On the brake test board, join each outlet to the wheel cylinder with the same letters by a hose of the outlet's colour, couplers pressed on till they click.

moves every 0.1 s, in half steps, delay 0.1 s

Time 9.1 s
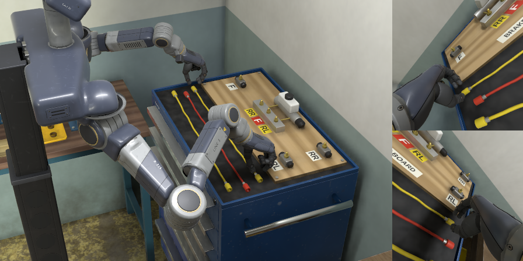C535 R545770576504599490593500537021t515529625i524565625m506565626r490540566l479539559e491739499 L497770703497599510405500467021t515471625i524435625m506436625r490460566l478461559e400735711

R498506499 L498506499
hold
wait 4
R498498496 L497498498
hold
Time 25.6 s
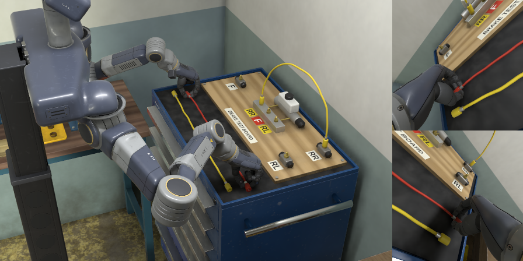C535 R536777567505599490593499536009t516537624i524560625m506561625r490541563l479539556e486720486 L492777692498599511405501468009t516463623i523440625m507439625r490460561l479460555e399759695

R494502498l500500498
Rr500500497l500500498 L496504500r500499498l500499498
hold
Rr500501497l500501498
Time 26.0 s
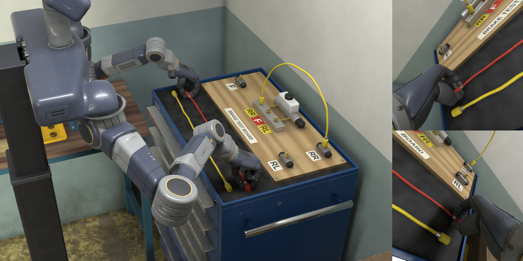C535 R536777566504599490593500536009t516537624i524560625m506561625r490541559l479540554e486719486 L492777692497599510405501468009t516464624i523440625m507439625r490460558l479459553e399758695

Lr499499499l500499498
R496500500 L496500500
R497488501502500501500r499501499l500501499 L498488499500500500500
R501474503505500503500 L501474498498498496500r500499499
R505466503516500505500e489488491 L504466500492494490500
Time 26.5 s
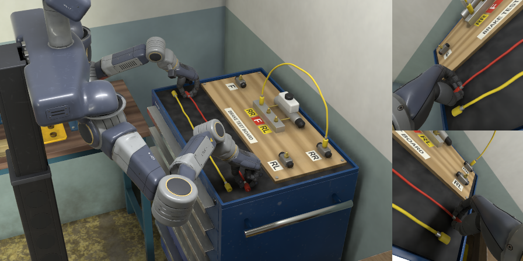C535 R535775567504600491593500536009t516537624i524560625m506561625r490542557l478541552e486718485 L492775692497599510405501468009t516464624i523441625m507439625r490459557l478458551e400758696

R507466504528502508500r500501499e474496478 L506468502488492485500t500489496i500506498m499507497r500498499
R508468505534502510500 L507470504485490483500
R511472505536502511500 L508472505484490480500
R513474509536502511500 L512474508484490480500
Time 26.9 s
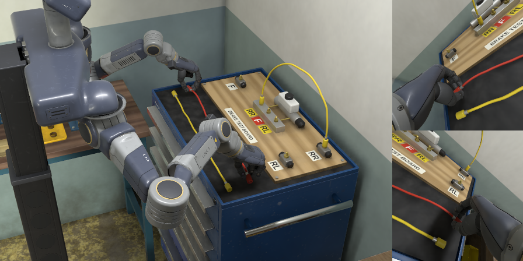C535 R537768569497599511594499535009t516537624i524560625m506561625r490543556l478542551e479720481 L494768692508600501408508461009t516464624i524441625m506439625r490457556l478458550e399760694

R516476512536502511500 L513476509486490481500
R515478517537502512500 L515476510486488481500
R516478520537502512500 L517476511484488480500
R516478522536504511500e496532509 L518478509484490480500
